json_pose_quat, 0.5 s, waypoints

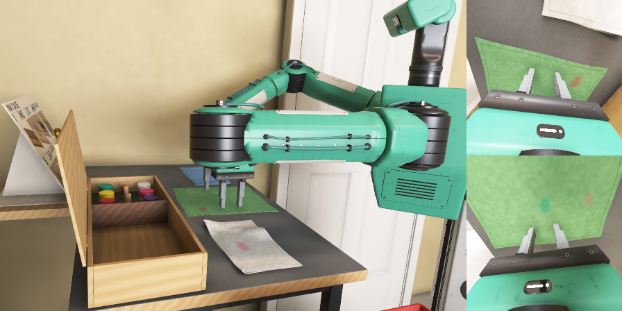R 614 13 19, 0 1 -100, 74 68 1, 39. L 502 140 19, 0 0 -100, 73 68 0, 40. Base. Camera 150 1051 351, 35 -91 -20, -93 -37 6
{"right": {"position": [0.614, 0.013, 0.019], "rotation": [0.001, -0.403, -0.915, -0.003], "gripper": 0.039}, "left": {"position": [0.502, 0.140, 0.019], "rotation": [0.003, 0.398, 0.918, -0.001], "gripper": 0.040}, "base": [0.000, 0.000, 0.000]}

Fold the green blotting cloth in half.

{"right": {"position": [0.614, 0.013, 0.012]}, "left": {"position": [0.502, 0.141, 0.012]}}
